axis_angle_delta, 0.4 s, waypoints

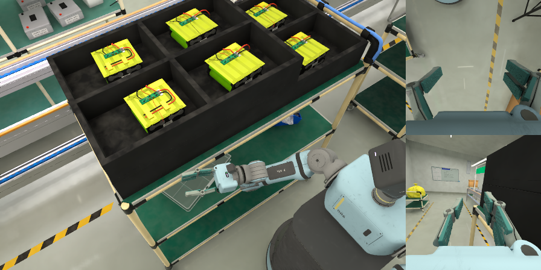R 502 -354 1160, 94 -31 14, -32 -94 10, 44. L 552 212 734, 0 0 -100, 0 100 0, 120. Camera 645 41 2032, -27 -50 -82, -84 54 -6

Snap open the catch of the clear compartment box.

right position: -1.8 -0.5 -10.5; rotation: -0.83 0.46 -0.31 13.1
left position: 0.0 0.0 0.0; rotation: 0.52 -0.85 0.03 0.1
